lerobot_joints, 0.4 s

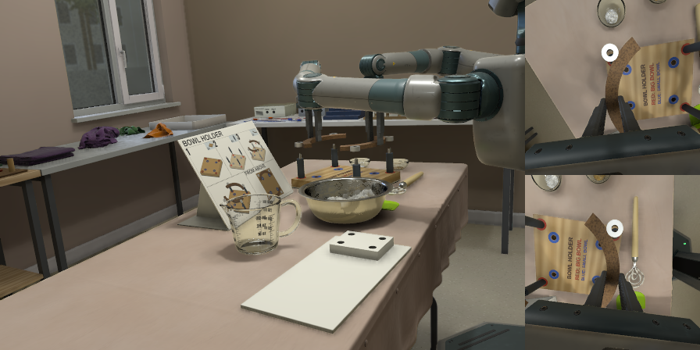R joints 102 -7 -88 88 -78 91 -14, 489 182 163, 0 0 -100, -94 -34 0, 28. L joints 95 31 -83 66 90 -100 -35, 747 273 162, 0 0 -100, -94 -34 0, 28. Torso joints 578. Base. Camera -841 1200 445, 89 -39 -22, -42 -91 -8
{"right_j1.pos": 101.8, "right_j2.pos": -6.6, "right_j3.pos": -88.3, "right_j4.pos": 88.4, "right_j5.pos": -78.5, "right_j6.pos": 90.6, "right_j7.pos": -14.4, "right_grip.pos": 22, "left_j1.pos": 94.9, "left_j2.pos": 31.3, "left_j3.pos": -83.0, "left_j4.pos": 66.1, "left_j5.pos": 89.7, "left_j6.pos": -100.3, "left_j7.pos": -35.2, "left_grip.pos": 22, "t1.pos": 577.6, "forward.pos": 0.0, "left.pos": 0.0, "turn_left.pos": 0.0}

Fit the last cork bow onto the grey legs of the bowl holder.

{"right_j1.pos": 99.9, "right_j2.pos": -6.5, "right_j3.pos": -89.8, "right_j4.pos": 89.7, "right_j5.pos": -80.3, "right_j6.pos": 89.0, "right_j7.pos": -13.9, "right_grip.pos": 14, "left_j1.pos": 92.7, "left_j2.pos": 32.7, "left_j3.pos": -83.0, "left_j4.pos": 68.9, "left_j5.pos": 88.8, "left_j6.pos": -98.5, "left_j7.pos": -34.0, "left_grip.pos": 0, "t1.pos": 577.7, "forward.pos": 0.1, "left.pos": -0.1, "turn_left.pos": 0.0}
